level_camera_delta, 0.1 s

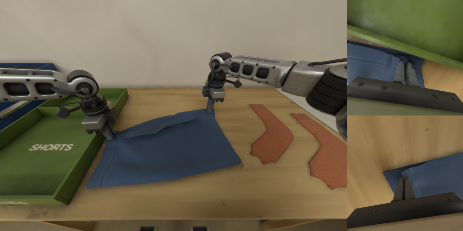R 169 331 439, 0 100 0, 10 0 -100, 3. L -238 342 286, 0 100 0, -9 0 100, 7. Base. Head 0 40. Camera 1182, 0 65 76, 100 0 0

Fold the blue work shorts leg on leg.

R499514507500500500501 L500506503500500500498 B500500500
